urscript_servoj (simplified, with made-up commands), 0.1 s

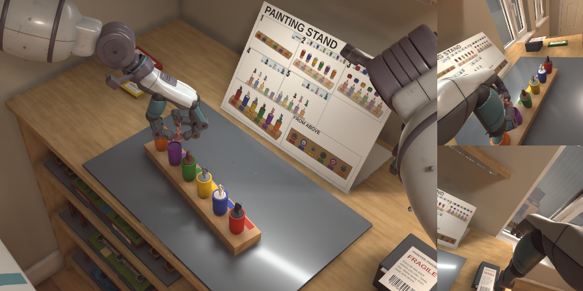R joints 105 55 -92 115 54 -74 72, 705 -207 400, 12 1 -99, 99 -10 12, 119, tips 21 -14 152, 30 130 154, 6 130 155. L joints 75 71 -90 107 92 -33 -7, 588 292 113, -10 -18 -98, -79 62 -3, 8, tips 25 -38 133, 27 -77 135, 9 -54 87. Torso joints 561. Camera 55 -473 997, 46 55 -70, 76 -65 0
right: servoj([1.8387, 0.9619, -1.5984, 2.0131, 0.9490, -1.2962, 1.2517])
right: rq_move(0)
right: set_thumb([0.021, -0.014, 0.152])
right: set_index([0.030, 0.130, 0.154])
right: set_middle([0.006, 0.130, 0.155])
left: servoj([1.3029, 1.2321, -1.5680, 1.8636, 1.6068, -0.5714, -0.1195])
left: rq_move(239)
left: set_thumb([0.025, -0.038, 0.133])
left: set_index([0.027, -0.077, 0.135])
left: set_middle([0.009, -0.054, 0.087])
set_torso([0.561])

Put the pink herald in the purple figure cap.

left: servoj([1.2803, 1.2292, -1.5460, 1.8340, 1.7537, -0.6140, -0.3366])
left: rq_move(243)
left: set_thumb([0.025, -0.039, 0.133])
left: set_index([0.027, -0.075, 0.134])
